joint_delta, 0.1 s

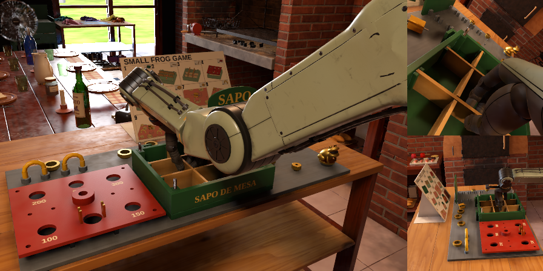R joints -20 44 51 -39 -98 90, 744 100 74, -1 -3 -100, 25 -97 2, 10, tips 19 42 148, 30 71 150, 8 71 150, -13 52 69. Torso joints 789. Base. Camera -85 308 522, 88 -27 -39, -28 -96 3

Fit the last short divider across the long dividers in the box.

R500500506499495496503t501497500i500502500m500501500r500497508 B500500500
